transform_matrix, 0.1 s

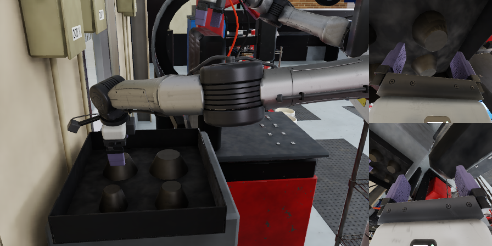R 542 -272 388, 15 6 -99, -36 -93 -11, 94. L 689 209 99, 11 -30 -95, 30 -90 32, 94. Base. Camera 336 876 467, 23 -90 -38, -97 -25 0
right matrix: 0.921 -0.360 0.148 0.542 -0.373 -0.926 0.064 -0.272 0.114 -0.114 -0.987 0.388; gripper: 0.094
left matrix: 0.947 0.303 0.107 0.689 0.321 -0.898 -0.302 0.209 0.004 0.320 -0.947 0.099; gripper: 0.094
base: 0.000 0.000 0.000

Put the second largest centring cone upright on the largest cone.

right matrix: 0.921 -0.360 0.148 0.542 -0.373 -0.926 0.065 -0.272 0.114 -0.115 -0.987 0.388
left matrix: 0.947 0.304 0.108 0.696 0.323 -0.896 -0.306 0.210 0.004 0.324 -0.946 0.090
